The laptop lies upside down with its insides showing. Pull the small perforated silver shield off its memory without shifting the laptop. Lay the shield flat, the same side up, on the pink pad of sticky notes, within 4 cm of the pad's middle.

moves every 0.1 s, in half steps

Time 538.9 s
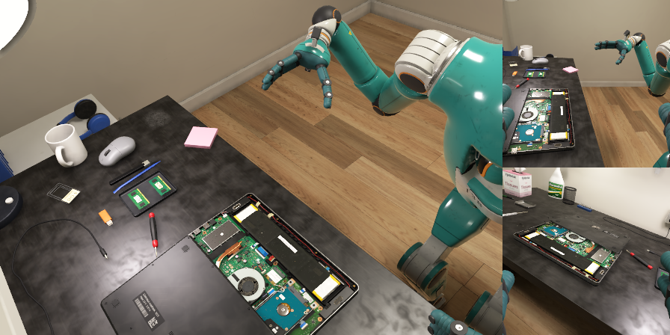C546 R512633439460525412410474534126t500425646i512574647m488574647e579679481 L555608302455516588588496547126t500575645i512426647m488426647e626658266

Rt500501500i500499500m500499500 Lt500499500i500501500m500501500
R489504493503502497500t500509500i500491500m500491500 L491508510497498497500t500491500i500509500m500509500
R473510484506506492500t500512500i500488500m500488500 L477520525491492492500t500488500i500512500m500512500
R454516471511510488500t500511500i500489500m500489500 L458532546487486487500t500489500i500511500m500511500
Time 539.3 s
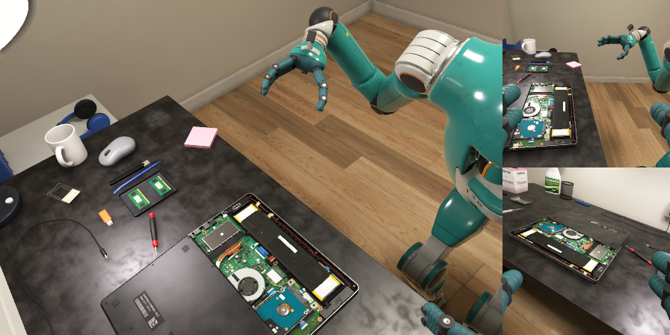C546 R508635436458529414410477536112t500435646i512564647m488564647e578678482 L552611306452521585586494550112t500566646i512436647m488436647e625658266

R442520459515516482500t500508499i500490499m500490499 L445542563483482482500t500491500i500511500m500511500
R435520446518518479500t500507500i500489500m500489500 L438548572481482481500t500493500i500511500m500511500
R437520439520518478500t500506500i500489500m500489500 L436548572479482482500t500494500i500511500m500511500
R441520433518518479500t500506500i500488500m500488500 L434548573479480482500t500494500i500511500m500511500
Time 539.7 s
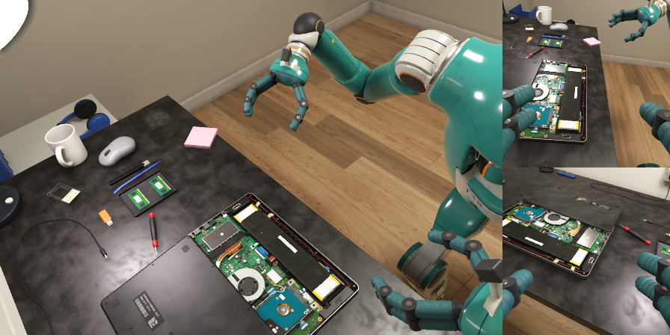C546 R494640425455547424411485544091t500443646i512551647m488551647e566671487 L539622321445540574578491562091t500557646i512448647m488448647e620655267

R445520430518518479500t500507500i500489500m500489500 L435546575481480481500t500494500i500511500m500511500e443480517
R448518427518518479500t500508500i500489500m500489500 L435546577481480481500t500493500i500511500m500511500e432478525
R452518426518518479500t500508500i500488500m500488500 L435546575479480482500t500492500i500511500m500511500e428474531
R455520422518518479500t500508500i500488500m500488500 L435548575479480482500t500491500i500512500m500512500
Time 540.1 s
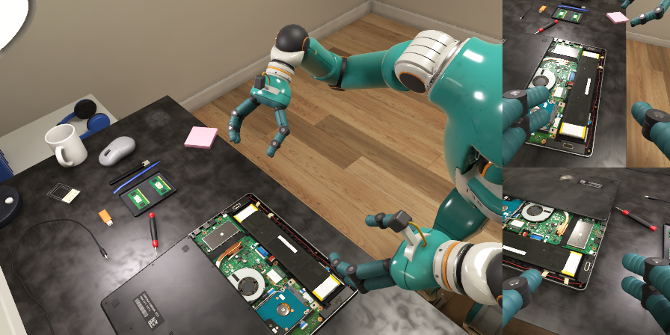C546 R483644409455564437416493553069t500452646i512538647m488538647e546659490 L524632337443557559567491574070t500549646i512461647m488461647e606650272

R457520424518518479500t500509500i500494500m500494500e393430477 L435548575481480481500t500491500i500512500m500512500
R460522427518518479500t500509500i500495500m500495500 L435548575478480480500t500491500i500512500m500512500
R465522427518518479500t500510500i500496500m500496500 L434550573478478480500t500491500i500511500m500511500
R468524431518518479500t500504500i500499500m500499500 L437550570478478480500t500489500i500506500m500506500
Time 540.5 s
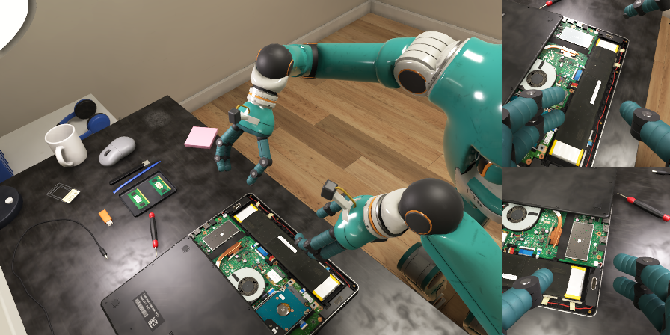C546 R475650393459578453422498563052t500462646i512532647m488532647e524642484 L510643353445573540554495584046t500538646i512474647m488474647e589643283

R470526436518516479500t500509498i500491498m500491498 L440552565478478478500t500488500i500504500m500504500
R473528446516516480500t500504500i500499500m500499500 L445548557478478478500t500488500
R478528453517516482500i500499500m500499500e446440440 L453548548478480480500t500492498i500508498m500508498e447468588
R481528462515516482500t500502501e454474438 L460544537479480482500t500495500i500501500m500501500
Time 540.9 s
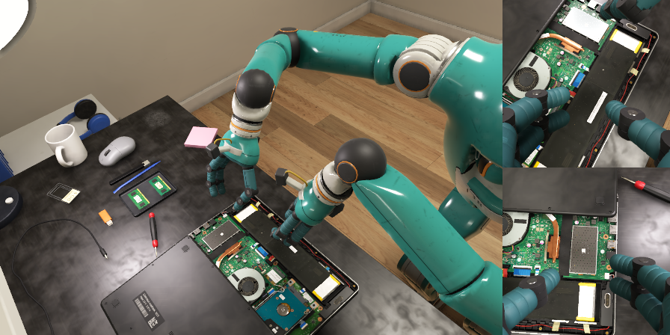C546 R470656382467589469431499572045t500467646i512529647m488529647e510625472 L499654364453586519540502592029t500525645i512479646m488479646e576634301

R483530470513514483500t500502500i500501500m500501500e463502441 L467540528482482483500t500498500
R489530479511512484500i500501500m500501500e472516448 L477534518485484486500
R491522486509508489500 L484526510488488489500i500498500m500498500
R496514493506506494500 L491516503491492492500
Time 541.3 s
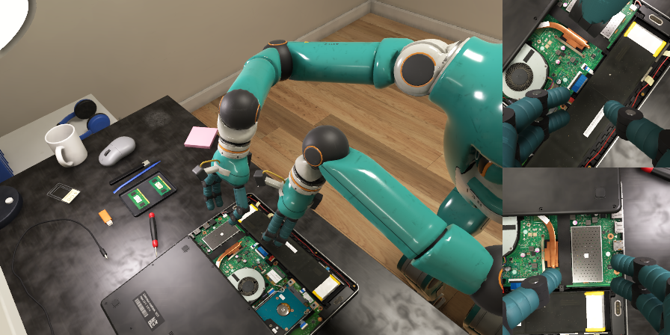C546 R467662379474594478437500577044t500469646i512530647m488530647e503626461 L494661367461592504530509595029t500524646i512477647m488477647e570629315

R499506496503502497500 L496508501
hold
hold
hold
R496512499506500494500 L494508502
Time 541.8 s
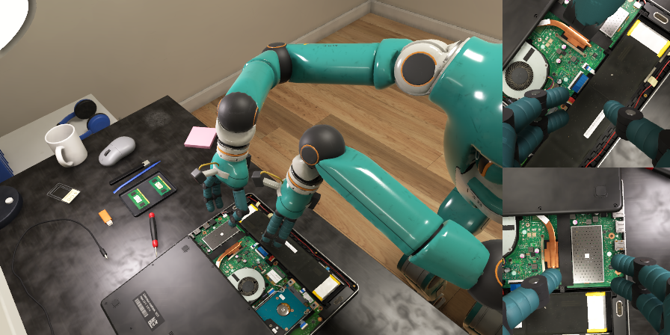C546 R467662378475595479437500578044t500469645i512530647m488530647e502627459 L494662367462592503529509595030t500524646i512477647m488477647e570628316

R492524496514500485500 L487520504
R491530492518500479500 L483528506
R494530494518500477500 L484532503500502500500
R494528496519500477500e483504451 L490534501
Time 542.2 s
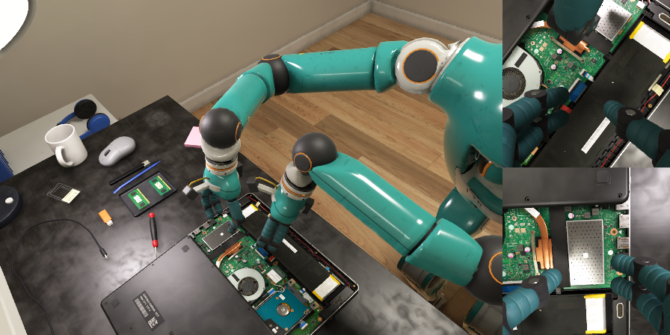C546 R466668378488599491437500578044t500469645i512530647m488530647e499630450 L491667368462592503530509595030t500524646i512477647m488477647e569630319

R495526497518500479500e485494455 L494534502
R497524497512500485500e492500471 L496530501
R500524500e498506488 L498524501
R500522500501500497500e501510497 L500518500
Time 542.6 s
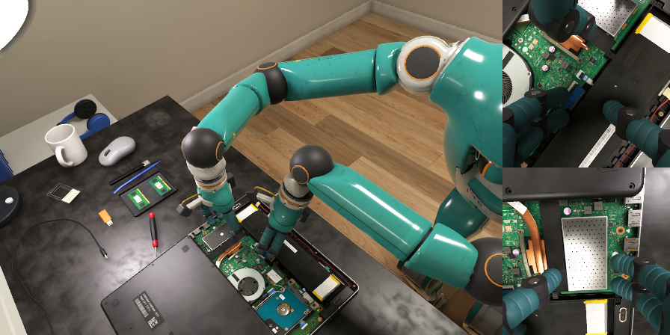C546 R466674377500600500437500578044t500469645i512530647m488530647e497630443 L490673369462592503530509595029t500523645i512477647m488477647e570633320

R500516500e500504500 L499518498t500501500
hold
R498508501 Lt500503501
Lt500504502
Rt500499501
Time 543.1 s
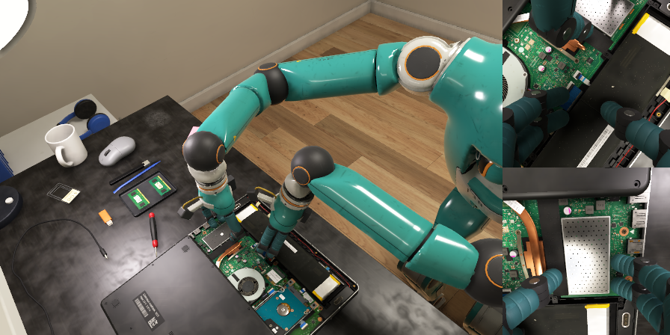C546 R466675377500600499437501578043t500470645i512530647m488530647e497631444 L490674369461592504531508595027t500522644i512477647m488477647e570633320

R498506501 Lt500505502
R498504501
R498500501t500503500i500496500m500496500 Lt500506503
Rt500505500i500495500m500495500
Ri500495500m500495500 Lt500506503
Rt500505500i500495500m500495500 Lt500507503
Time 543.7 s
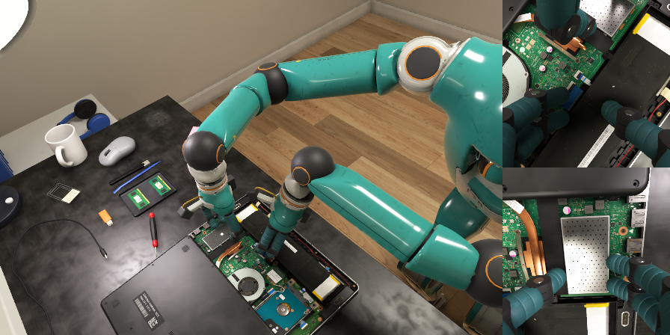C546 R466675377500600500437500578035t500474646i512525647m488525647e497630444 L490673369461592505531508595028t500522645i512477647m488477647e570633320

Rt500505500i500495500m500495500
Rt500505500i500495500m500495500
Rt500505500i500495500m500495500 Lt500507502
Rt500505500i500495500m500495500 Lt500508502
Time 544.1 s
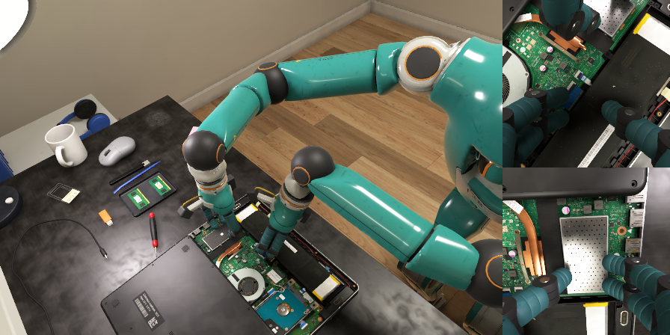C546 R466675377500600500437500578026t500478646i512522647m488522647e497630443 L490673369461592505531508595028t500523645i512477647m488477647e570633320

Rt500505500i500494500m500499500
Rt500505500i500494500
Rt500501500i500498499m500498499
Rt500512495i500489496m500489496 Lt500508503
Rt500523489i500480492m500480493
Rt500531483i500473489m500473489
Lt500509502
L499518498
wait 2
R500500500
R500498500 Lt500509503
R500496500
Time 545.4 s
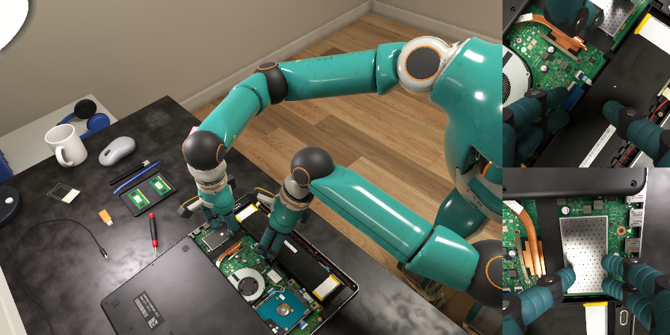C546 R466675377500600500437500578022t500482646i512521647m488521647e497630444 L490673369461592505530508595029t500524645i512477647m488477647e570633320

R500494500e499488503
R500492500e497478505
R500488500
R498494501
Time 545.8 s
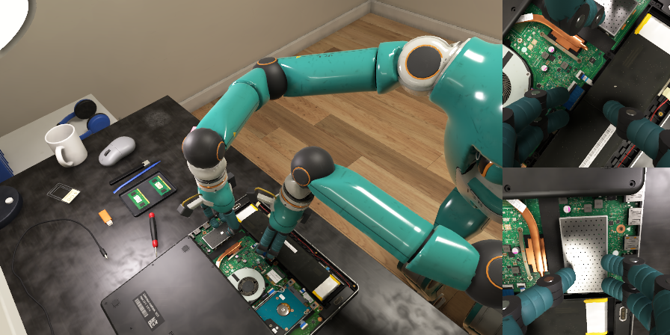C546 R466673377500600500437500578022t500482646i512521647m488521647e497627444 L490673369461592504530508595030t500524645i512477647m488477647e570633319

R498496501
R498494501
R498492501
R497488499
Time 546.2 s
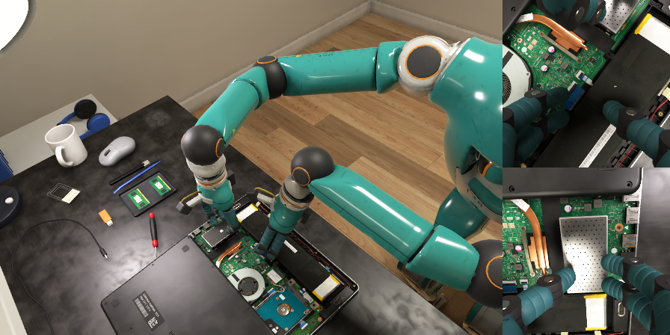C546 R466671378500600500437500578022t500482646i512521647m488521647e497627444 L490673369461592504530508595030t500524645i512477647m488477647e570633319

R497484499
R498478501
R498474501e498478501
hold
